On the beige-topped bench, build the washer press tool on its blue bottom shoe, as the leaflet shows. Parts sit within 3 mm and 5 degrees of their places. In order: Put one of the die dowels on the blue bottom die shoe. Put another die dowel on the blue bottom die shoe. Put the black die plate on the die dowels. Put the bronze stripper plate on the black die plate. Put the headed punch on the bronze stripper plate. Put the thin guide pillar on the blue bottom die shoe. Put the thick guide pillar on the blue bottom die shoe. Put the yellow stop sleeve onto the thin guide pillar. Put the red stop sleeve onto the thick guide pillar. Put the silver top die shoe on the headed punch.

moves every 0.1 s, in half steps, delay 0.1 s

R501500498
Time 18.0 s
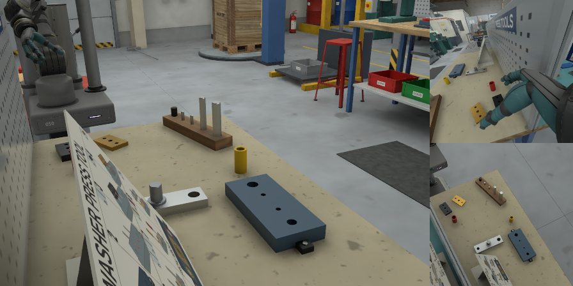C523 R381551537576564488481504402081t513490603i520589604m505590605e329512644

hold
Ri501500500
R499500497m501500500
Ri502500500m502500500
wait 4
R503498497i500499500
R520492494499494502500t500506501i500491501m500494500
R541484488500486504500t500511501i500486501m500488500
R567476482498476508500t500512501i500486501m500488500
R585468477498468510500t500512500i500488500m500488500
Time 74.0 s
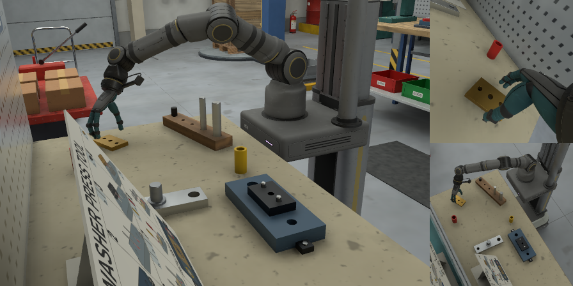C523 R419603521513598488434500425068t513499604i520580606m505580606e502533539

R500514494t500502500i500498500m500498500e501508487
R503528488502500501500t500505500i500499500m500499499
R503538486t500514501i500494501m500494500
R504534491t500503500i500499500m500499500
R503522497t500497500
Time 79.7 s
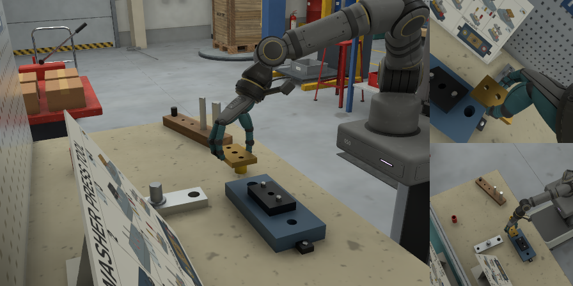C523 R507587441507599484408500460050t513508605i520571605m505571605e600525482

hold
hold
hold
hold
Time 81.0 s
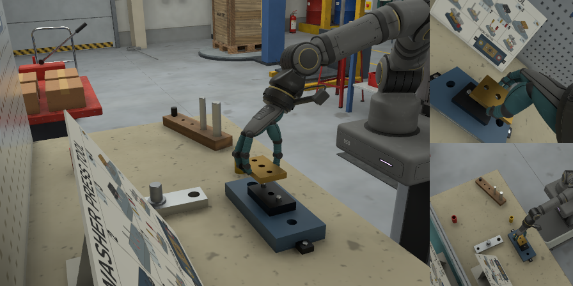C523 R521588422507599484407500462050t512508605i520571605m505571605e611527476

R511524489
hold
hold
hold
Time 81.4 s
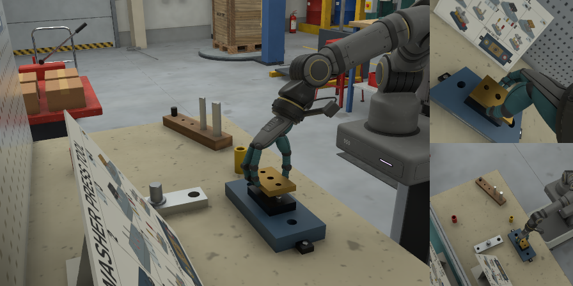C523 R523592420507599484407500463050t512508605i520571605m505571605e612529474

hold
R502500501
R502504501503500499500
R502508501
R499506502
R499506502
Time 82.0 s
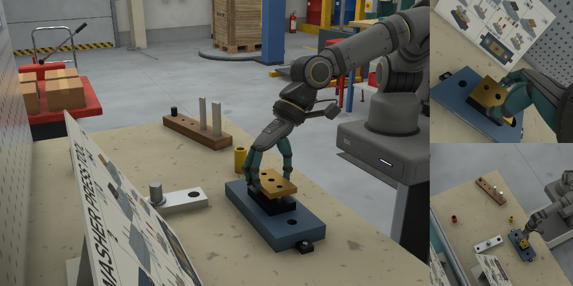C523 R523593420507599485407501463050t512508605i520571605m505571605e612530473

R499504504
R501502503
R499502504
R499502502
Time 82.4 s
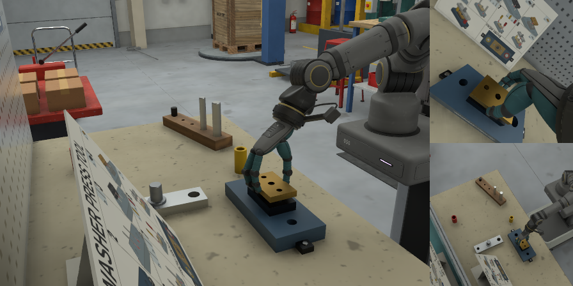C523 R523595420507599486407501463050t512508605i520571605m505571605e612530473

R499502502
R499502502
R501504503
R499506504
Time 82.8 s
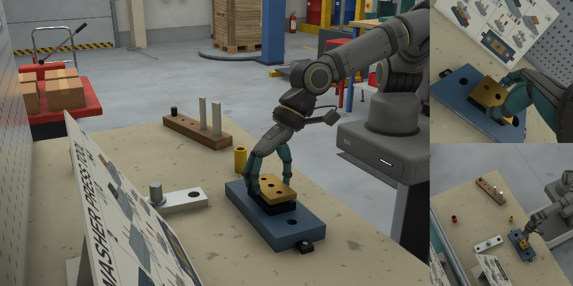C523 R523596420507599486407501463050t512508605i520571605m505571605e611530473

R499506504
hold
R499500502
hold
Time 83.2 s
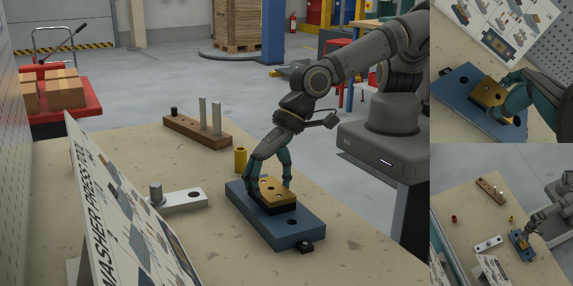C523 R523597420507599485407501463050t512508605i520571605m505571605e611530473

hold
R501502503t501515498i499493500m500493499
Rt501500500i500500501m500499500
Rt500499500i500501500m500501500
R499498502t500498500i500501500m500501500
R499482504t500498500i500501500m500502500
R494462509t500498500i500502500m500502500
